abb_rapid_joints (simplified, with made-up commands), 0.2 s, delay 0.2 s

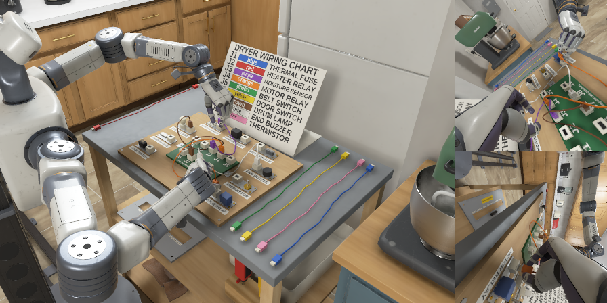R joints 77 102 -87 129 131 -32 -119, 433 -303 62, 77 13 -63, -17 98 -1, 4, tips 16 32 125, 16 59 126, 7 44 66, -10 42 58, -22 41 53. L joints 103 10 -97 71 118 -56 -24, 579 -106 123, 0 0 -100, -17 98 0, 10, tips 16 -29 124, 15 -65 126, 7 -44 74, -10 -40 66, -22 -39 59. Torso joints 597. Base. Camera -27 -1065 789, 46 68 -57, 82 -57 -2
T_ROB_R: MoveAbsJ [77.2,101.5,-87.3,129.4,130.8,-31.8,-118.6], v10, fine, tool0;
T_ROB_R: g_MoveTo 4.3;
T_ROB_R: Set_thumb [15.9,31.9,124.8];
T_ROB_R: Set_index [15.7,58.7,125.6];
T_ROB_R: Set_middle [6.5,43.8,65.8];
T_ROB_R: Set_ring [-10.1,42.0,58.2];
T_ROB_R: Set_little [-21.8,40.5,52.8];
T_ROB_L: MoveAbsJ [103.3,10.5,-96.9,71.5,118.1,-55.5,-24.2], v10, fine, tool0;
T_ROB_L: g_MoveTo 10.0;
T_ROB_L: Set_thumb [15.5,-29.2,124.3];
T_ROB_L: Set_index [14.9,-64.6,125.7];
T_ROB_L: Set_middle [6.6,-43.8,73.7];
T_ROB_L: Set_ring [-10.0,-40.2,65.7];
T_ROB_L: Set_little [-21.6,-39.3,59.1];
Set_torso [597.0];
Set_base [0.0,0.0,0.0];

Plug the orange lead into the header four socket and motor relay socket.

T_ROB_R: MoveAbsJ [75.8,99.1,-84.2,127.7,127.3,-36.1,-110.2], v80, fine, tool0;
T_ROB_R: g_MoveTo 0.0;
T_ROB_R: Set_thumb [16.5,38.4,122.4];
T_ROB_R: Set_index [16.8,51.3,123.5];
T_ROB_R: Set_middle [6.5,43.8,65.9];
T_ROB_R: Set_ring [-10.2,42.0,58.2];
T_ROB_R: Set_little [-21.5,40.5,52.7];
T_ROB_L: MoveAbsJ [103.2,10.4,-96.8,71.2,118.1,-55.6,-24.4], v10, fine, tool0;
T_ROB_L: g_MoveTo 10.6;
T_ROB_L: Set_thumb [15.3,-29.0,124.3];
T_ROB_L: Set_index [14.4,-65.0,125.8];
T_ROB_L: Set_middle [6.5,-44.4,73.0];
T_ROB_L: Set_ring [-10.1,-40.9,65.0];
T_ROB_L: Set_little [-21.1,-39.4,59.2];
Set_base [0.0,-0.1,0.0];
